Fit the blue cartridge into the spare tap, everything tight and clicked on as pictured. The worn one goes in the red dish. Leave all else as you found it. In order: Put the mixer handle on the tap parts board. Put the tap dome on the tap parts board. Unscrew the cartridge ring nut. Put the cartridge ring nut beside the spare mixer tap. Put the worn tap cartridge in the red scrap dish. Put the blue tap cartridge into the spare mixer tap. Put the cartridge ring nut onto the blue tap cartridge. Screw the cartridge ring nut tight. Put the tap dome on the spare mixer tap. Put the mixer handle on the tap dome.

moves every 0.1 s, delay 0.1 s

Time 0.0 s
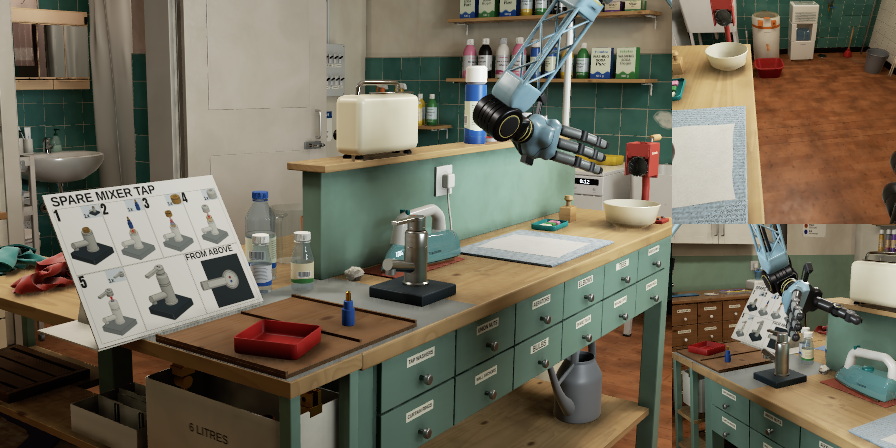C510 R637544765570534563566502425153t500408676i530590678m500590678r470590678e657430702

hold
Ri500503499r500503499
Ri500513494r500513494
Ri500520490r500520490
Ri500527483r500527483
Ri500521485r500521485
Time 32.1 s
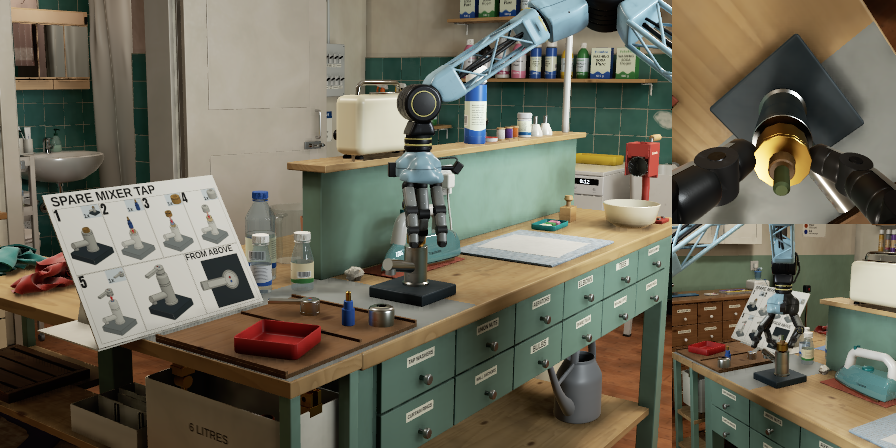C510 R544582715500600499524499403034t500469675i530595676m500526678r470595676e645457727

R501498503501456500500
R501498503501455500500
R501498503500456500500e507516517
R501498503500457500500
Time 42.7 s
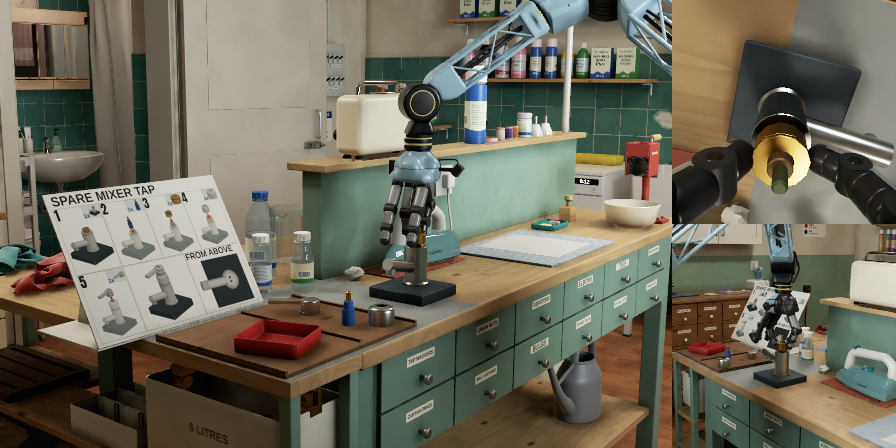C510 R544582715499600500462499408036t500467675i530598675m500526678r470597676e643452719

R501498501501455499500e506513519
R500498501501455500500
R500498502500455500500
R500498501500455500500
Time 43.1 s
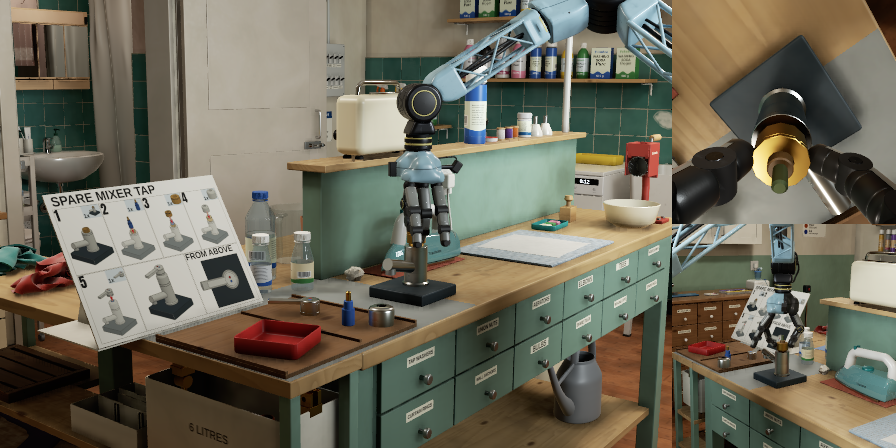C510 R544582715500600500530500405036t500467675i530598675m500526678r470597676e646458728

R500498501501455500500
R500498501501456501500e506514516
R500498501500456500500
R500498501500457500500
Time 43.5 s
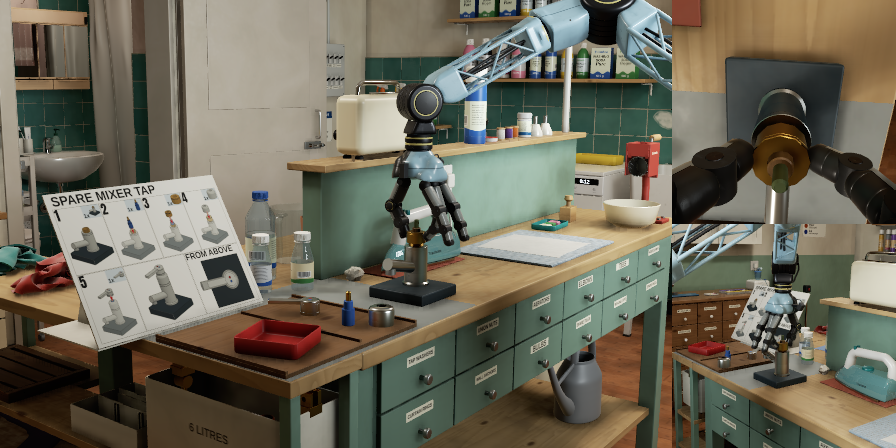C510 R545582715500600500583500445036t500467675i530598675m500526678r470597676e648464735

R500498501500461501500t500520494i500500499m500467486r500499500
R500498501500466501500
R500498501500477500500i500499500r500499500e502509507
R499498500501490500500i500497501r500499500
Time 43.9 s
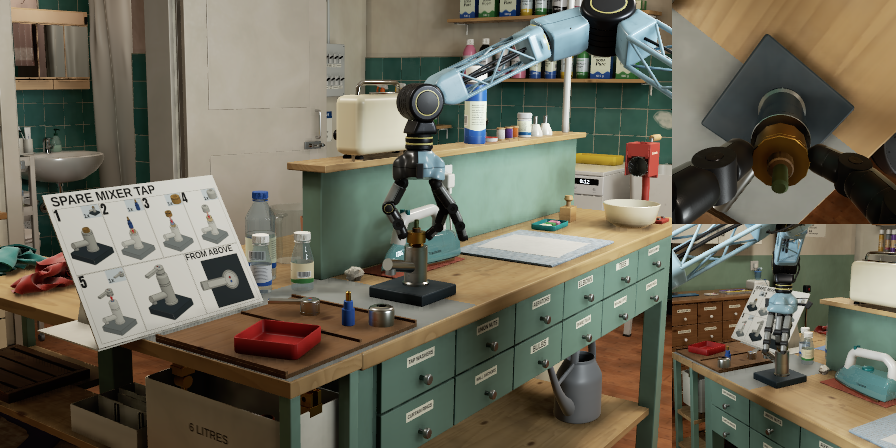C510 R545582716500600500600500501036t500467676i530598675m500526678r470596676e650470740

hold
R500498500500500501500
hold
hold
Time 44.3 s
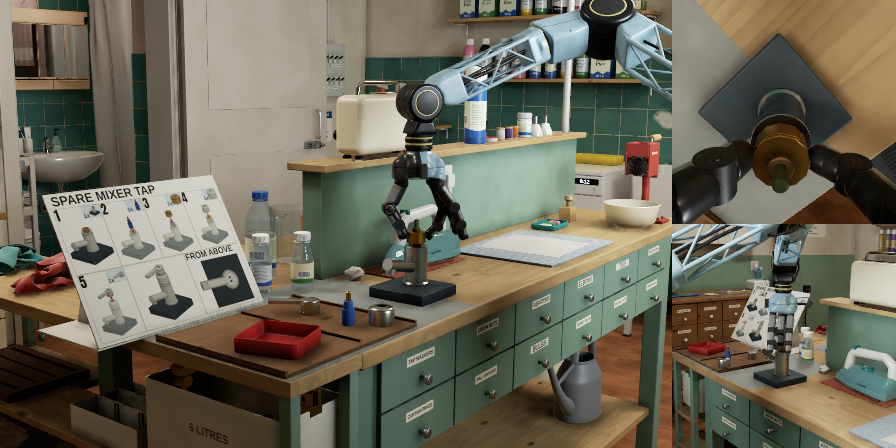C510 R545582716500600500599500511036t500467676i530595676m500526678r470595676e650471741

R500498500500502500500t500510497m500483494
R500498500500504500500t500501500m500499500
R500498500500504500500t500499500m500501500
R500498500500505501500
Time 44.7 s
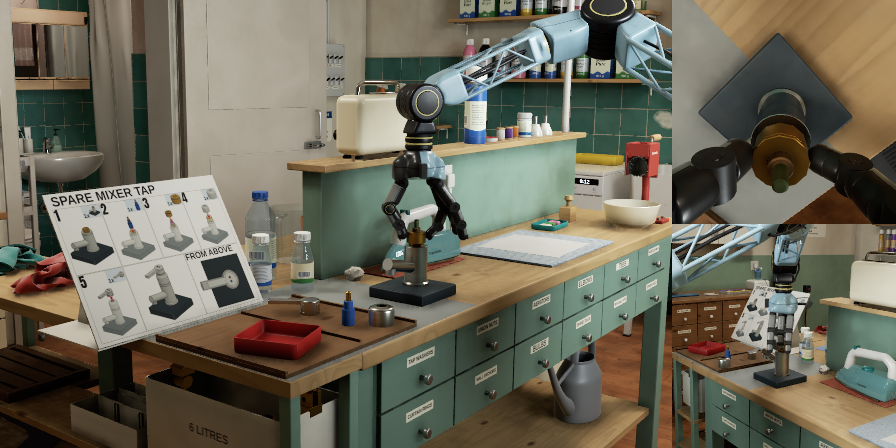C510 R545582716500600500600500508037t500466676i530595676m500527678r470595676e650471741

R500499500500515501500t500499500m500500499
R500500499500525500500t500499500
R500500498500534500500t500495500i500502499m500504500r500502499e496490490
R500500499500541500500t500493500i500515492m500511500r500515492
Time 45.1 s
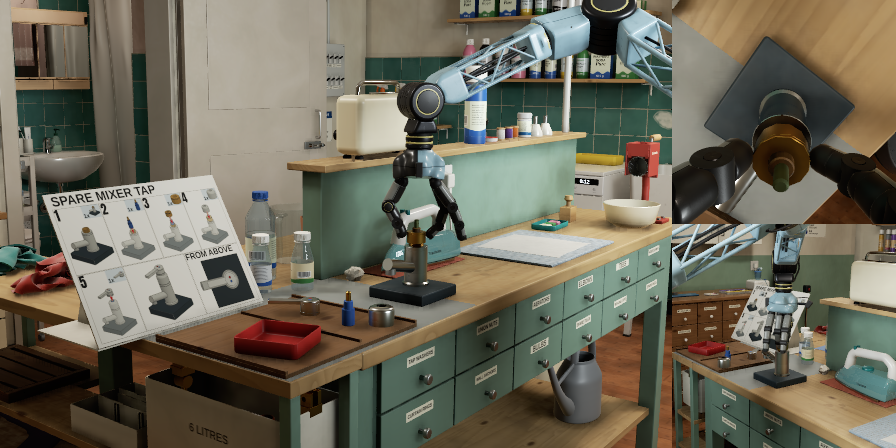C510 R545581716500600500599500487040t500465676i530595676m500529678r470595676e649468739

R500500499500544500500i500517491m500511500r500517491
R500500500500544500500t500497500i500516490m500506500r500516490
R500500500500544500500t500501500i500515489m500501500r500515489
R500499500500545500500t500501500i500513490m500499500r500513490e496487486
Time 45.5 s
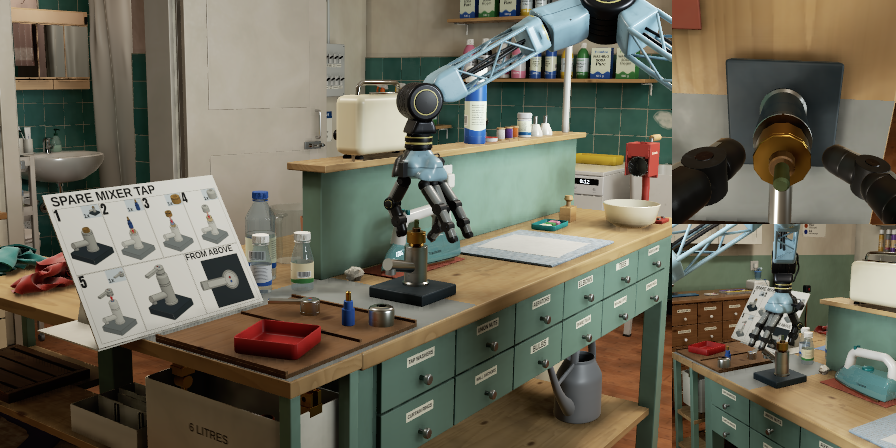C510 R544582715500600500571500430056t500459676i530611667m500539678r470611668e647462732

R499499499500545501500
R499500500500545500500m500499500r500505496
R500500500500546500500
R500499500500546500500i500501499
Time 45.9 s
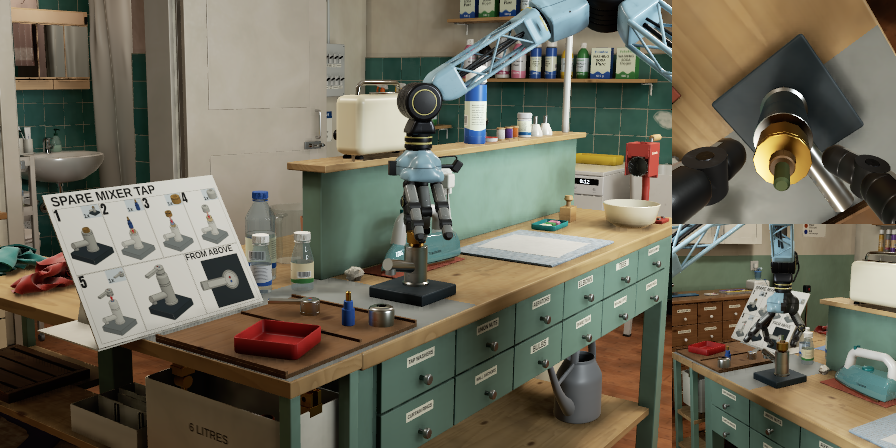C510 R544581715500600500511500401055t500460676i530624658m500538678r470623658e645456725

R500499500500545500500
R500499501500545500500
R500500501500547500500e494491483
R500500500500547500500
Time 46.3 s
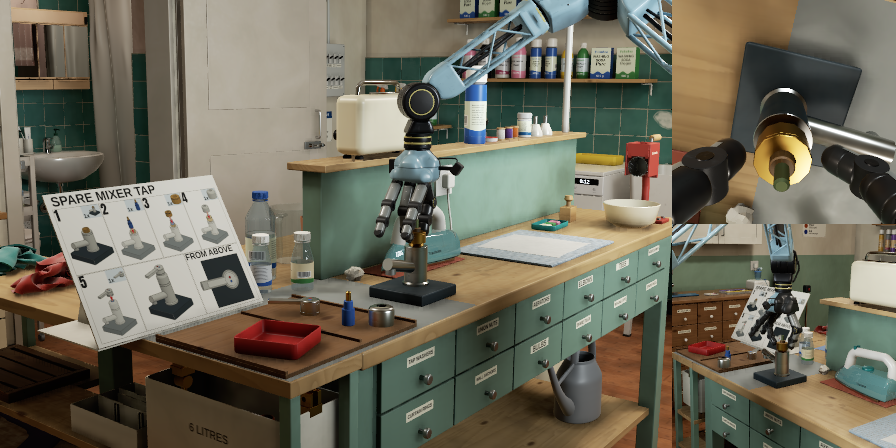C510 R544581716500600500444500417055t500460676i530624657m500538678r470624657e642451717

R500500500500547500500
R500499501500548501500
R500499501501548500500
R501500501500547500500
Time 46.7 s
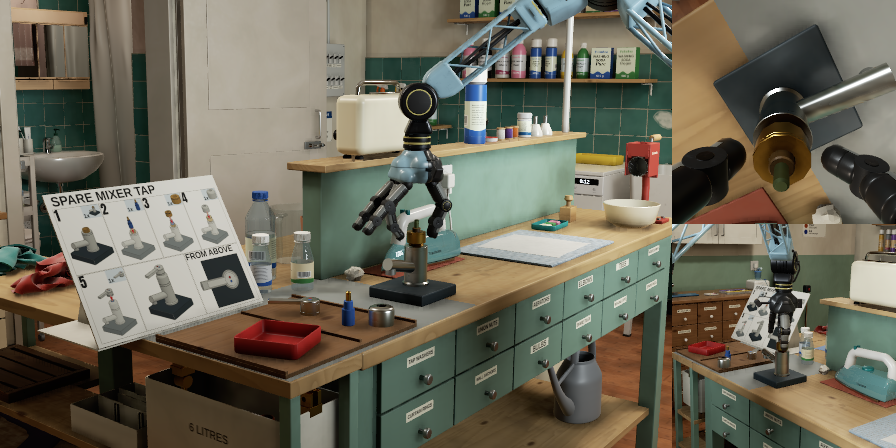C510 R544581716500600500403500475055t500460676i530624657m500538678r470624657e639447708

R500500500500547500500
R501500500500548500500e494494483
R500499500501548500500
R500500501501547500500
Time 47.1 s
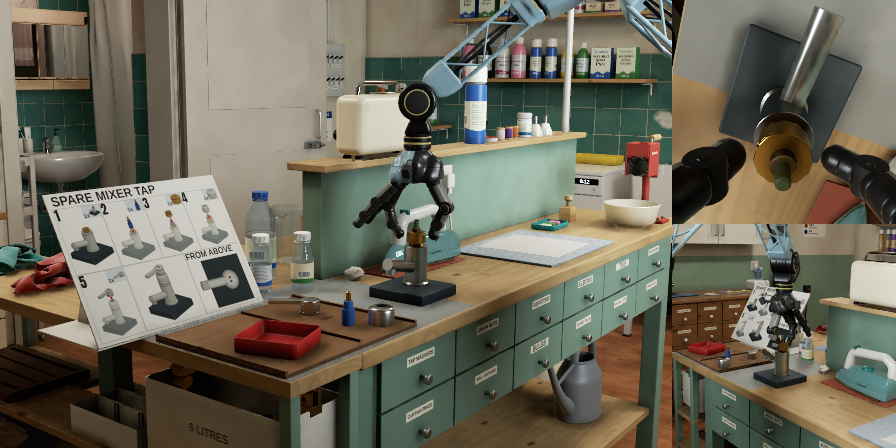C510 R544581716500600500411500546055t500460676i530625657m500538678r470624657e636444700

R501500500500547500500
R502500500500547500500
R501500500500548500500
R501500500501548500500
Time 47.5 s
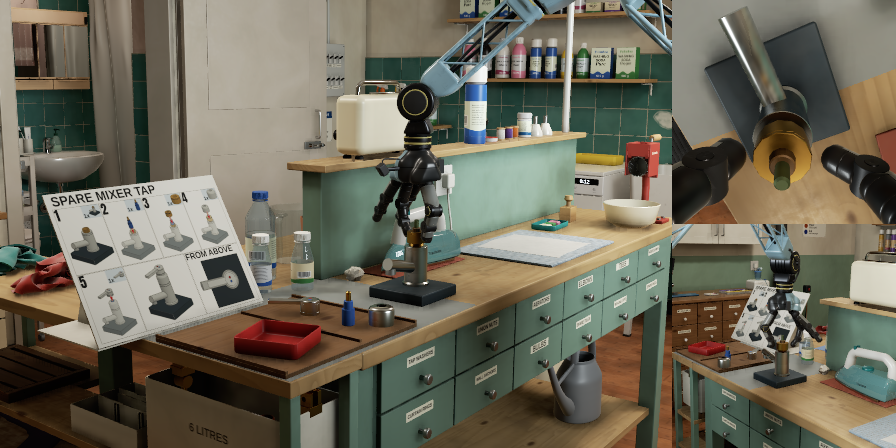C510 R544581716500600499464501593055t500460676i530625657m500538678r470624657e632442691

R501500500501547500500
R501499500501547500500e495499483
R501499500500548500500
R501500500500548500500
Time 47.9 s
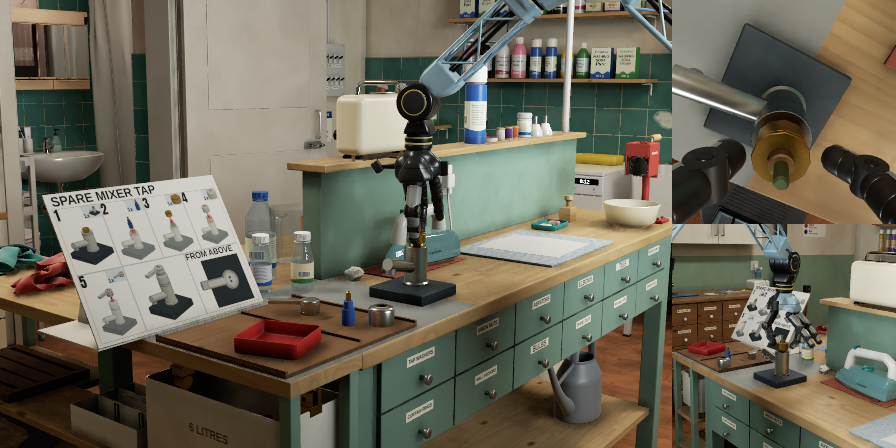C510 R545581716500600500535500594055t500460676i530625657m500538678r470624657e629441683

R500500499501547500500
R500500499501547500500
R500500499500548500500
R501500499500545500500
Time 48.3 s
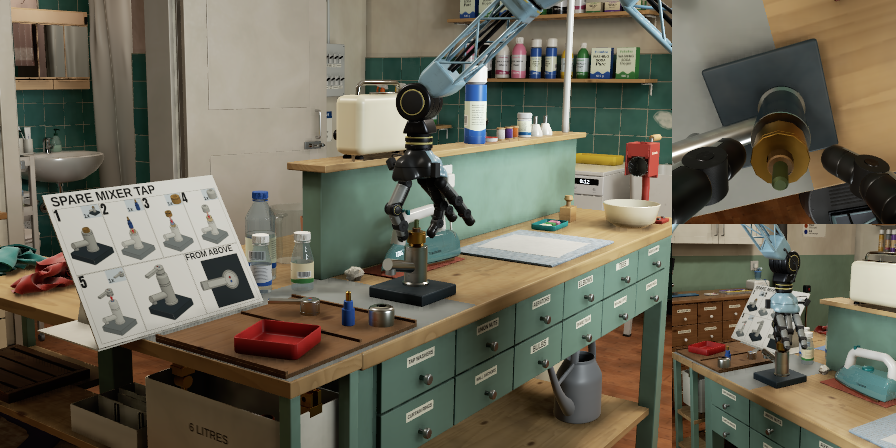C510 R545581716500600500589500546055t500460676i530625657m500538678r470624657e626441674

R500500499501537500500
R500500500501526499500
R500500500500512499500
R500501500500503500500
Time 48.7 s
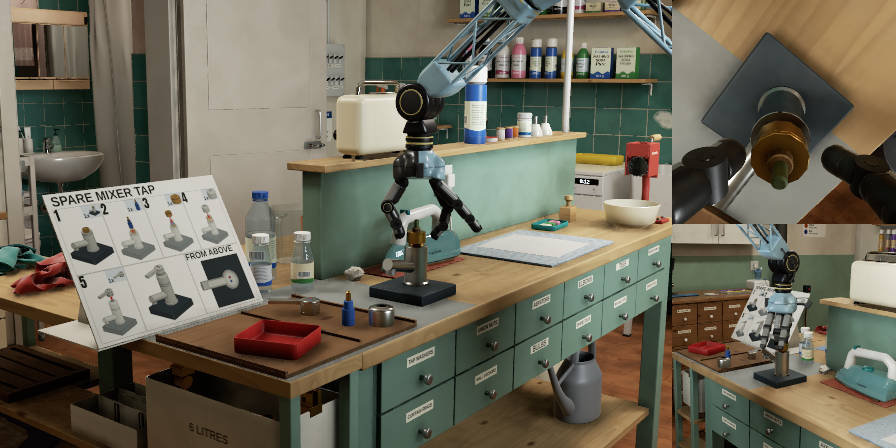C510 R545581716500600500600500491055t500460676i530625657m500538678r470624657e623443667

R501500500
hold
hold
Rt500501500m500499500
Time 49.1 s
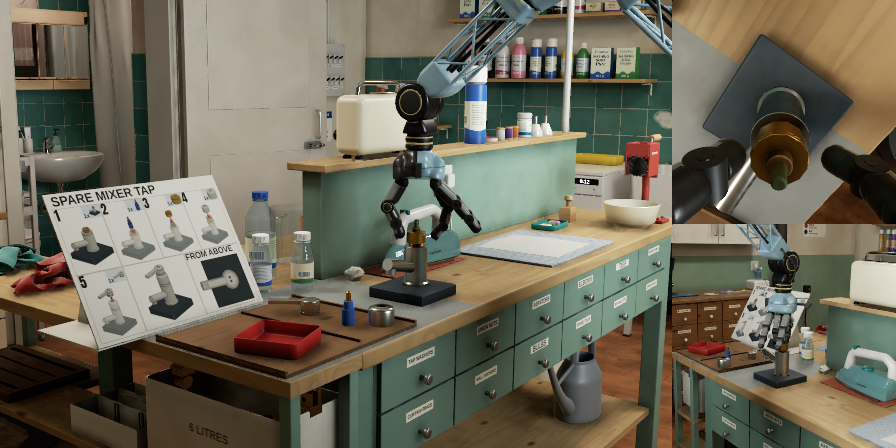C510 R545581716500600500599500489055t500460676i530625657m500538678r470624657e623443667

Rt500504500m500496500
Rt500505500m500495500
Rt500505500m500495500
Rt500505500m500495500
Rt500505500m500495500
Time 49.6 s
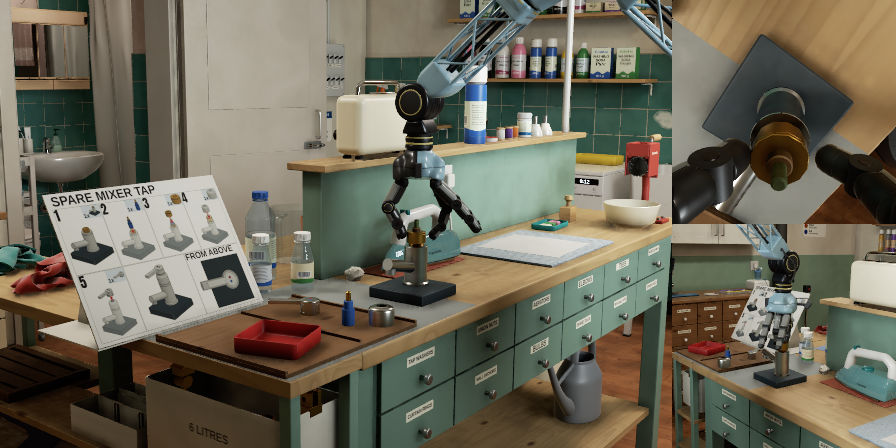C510 R545581716500600500599500489045t500464676i530625657m500533678r470624657e623443667

Rt500499500m500495500
Rt500499500m500495500
Rm500495500
Rm500495500
Rt500504499m500496499
Rt500512497i500495504m500485495r500495504
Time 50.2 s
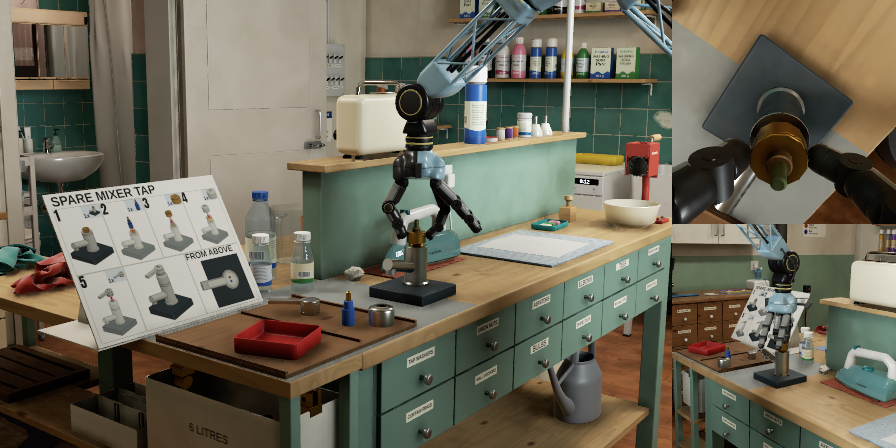C510 R545581716500600500599500489039t500464676i530625657m500526678r470624657e623443667

Rt500520494i500493506m500474489r500493506
Rt500522493i500492506m500470487r500492506
R500500500500499500500t500522493i500492506m500469487r500492506
R500500501500490500500i500492506r500492506
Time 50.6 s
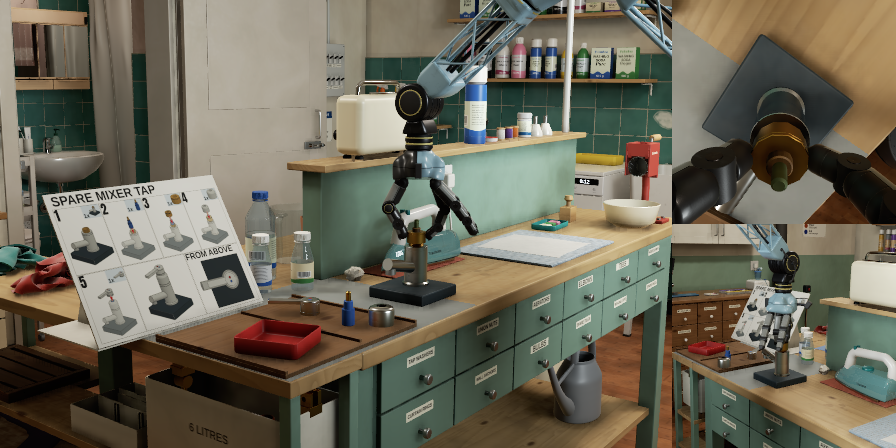C510 R545581716500600500599500489035t500467675i530617663m500525677r470617663e623443667

R501499501500478500500i500492505r500492505
R501499501500466500500i500492505r500492505
R500499501500457500500i500492505r500492505
R500499501499452500500i500492505r500492505e509497524
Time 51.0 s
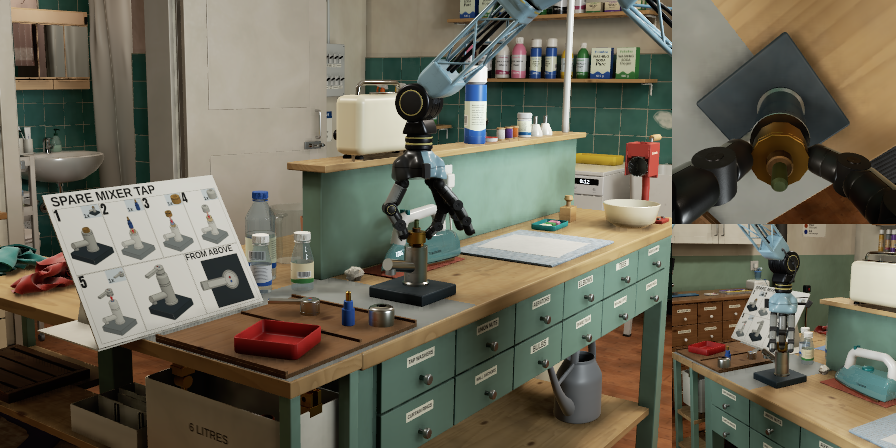C510 R545581716500600500596500527035t500467675i530607669m500525678r470607670e625442670

R500499501499451500500i500492505r500492505
R500499500499452500500i500491504r500492504
R500499500500452500500
R500499500500451501500
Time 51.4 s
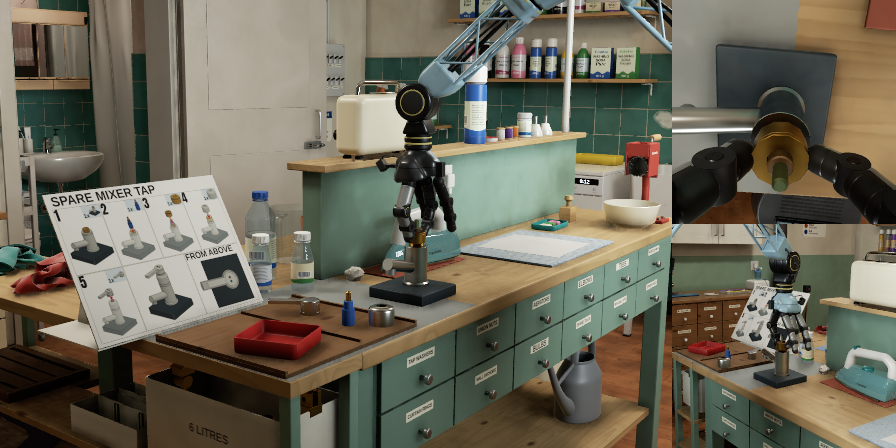C510 R545581717501600500553500585035t500467675i530597675m500525678r470597675e628441679

R500499500499451501500
R500499499499452500500
R500499499500452499500e509502522
R500499499500452500500
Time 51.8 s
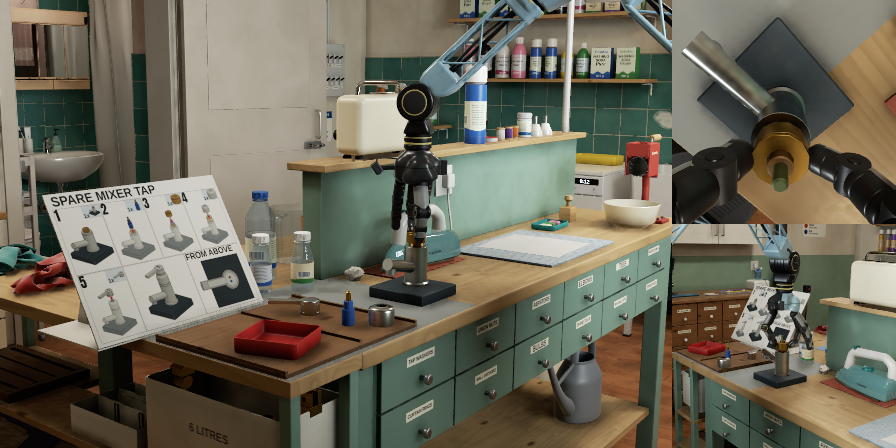C510 R544581717500600500482500598035t500467675i530595676m500525678r470596676e631441687

R501499499499452500500
R501499499499452500500
R501499499499452499500
R501499499499452499500
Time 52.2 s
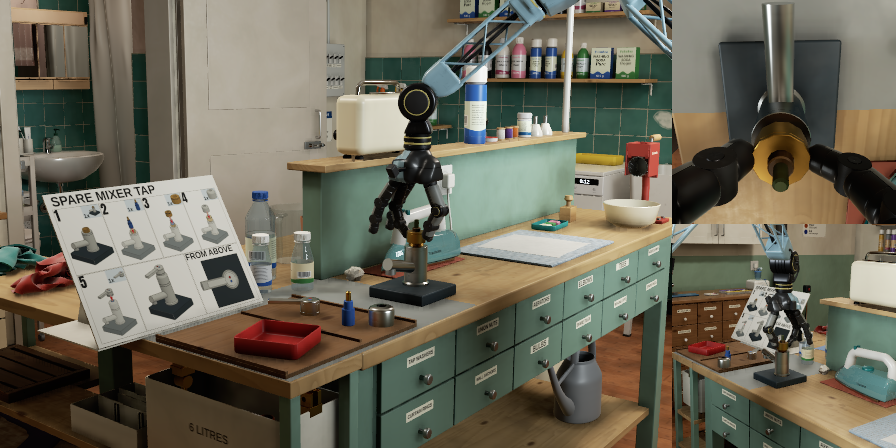C510 R544581716500600501421499561035t500468675i530595676m500525678r470596676e635443696

R501499499499452499500
R501499499500452500500
R501499499500452500500
R502499499500451499500e508509524
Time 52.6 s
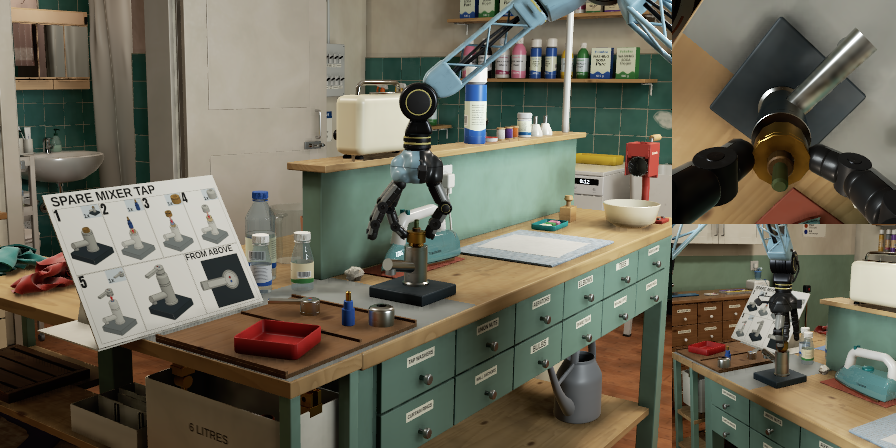C510 R544581716499600501400499493035t500468675i530595676m500525678r470596676e638445704

R502499500500452499500
R502499500499453499500
R502498500500453499500
R502499500500454499500
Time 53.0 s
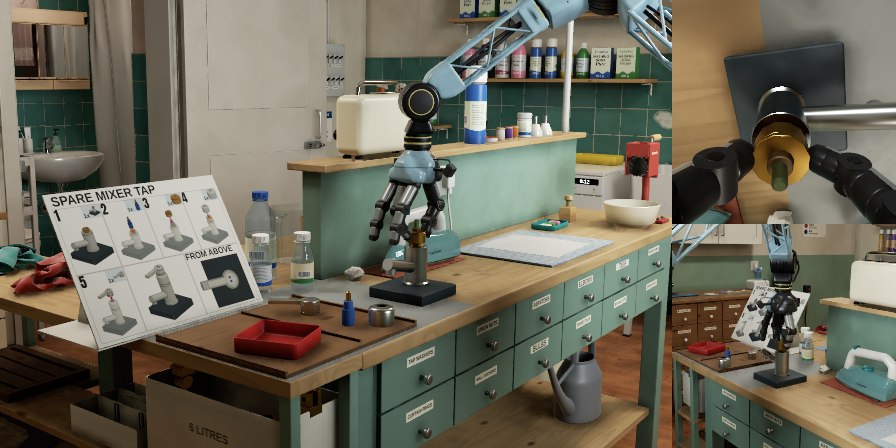C510 R544581715500600500430500428035t500468675i530595676m500526678r470596676e641449714

R502499500500454499500
R502498500500454499500e507513520
R502498500500454500500
R502498501501454500500m500468486r500499500
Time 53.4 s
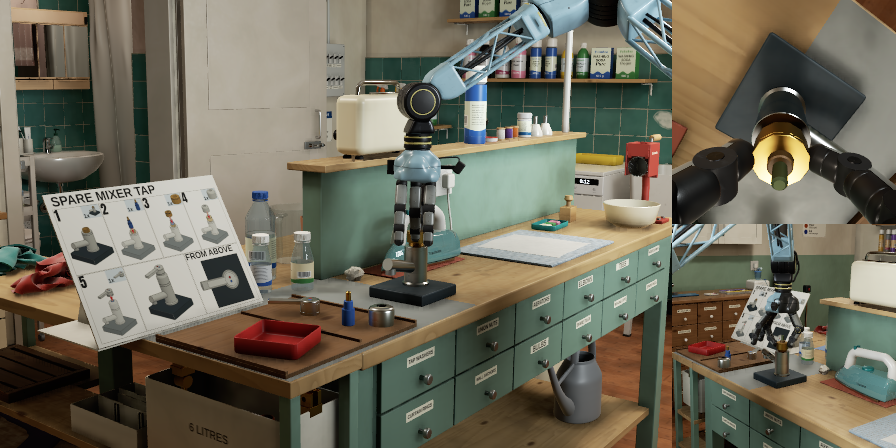C510 R544581715500600499493499400035t500468675i530595676m500525678r470596676e644454722

R501499501501455500500
R501499501501456499500
R501498501500456500500e506515517
R501498501500456500500
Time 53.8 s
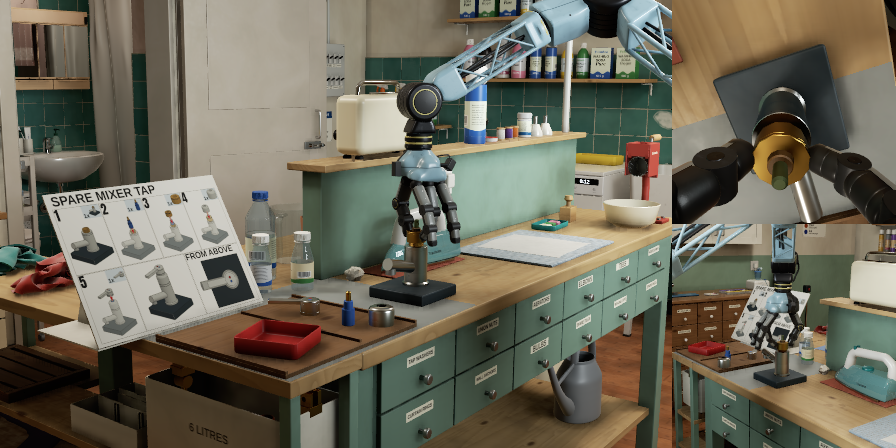C510 R544581715500600500558500418035t500468675i530595676m500525678r470595676e646459730

R501499501501456500500
R500499501501456500500e504515515
R501499500500457500500
R501498501500462500500
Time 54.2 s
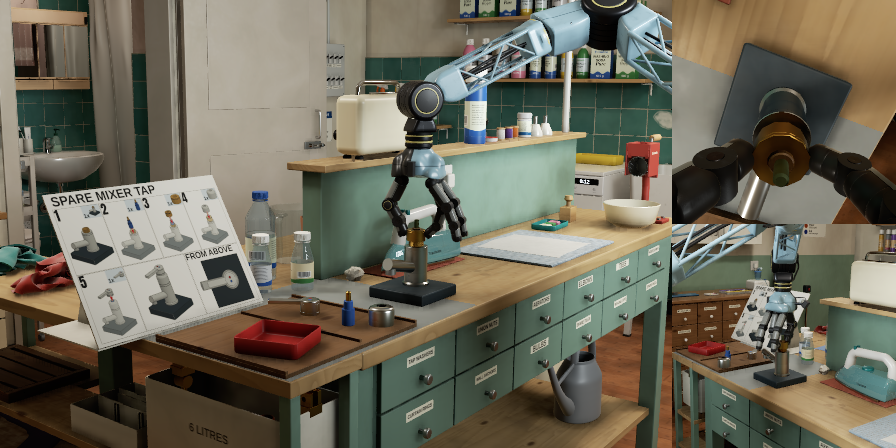C510 R545581715500600500596500472035t500468675i530595676m500525678r470595676e649466737

R500498500500469500500
R499497500500481500500
R501497501
hold
